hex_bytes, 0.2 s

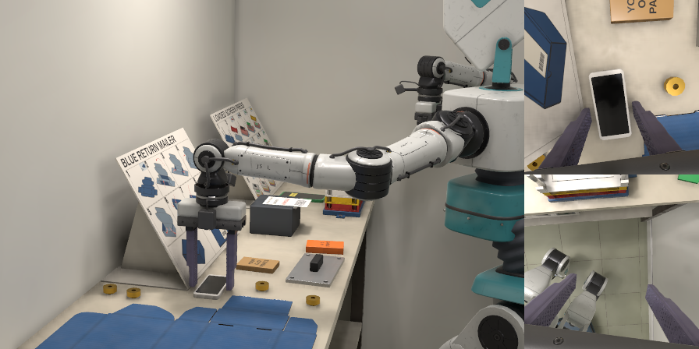R 468 412 2036, 0 100 0, 43 0 90, 110. L -94 542 1398, 0 100 0, 98 0 -21, 65. Base. Camera 561, 0 22 97, 100 -1 0

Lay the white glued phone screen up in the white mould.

80080080080080080023A8037FF81D8008008007D4800800800
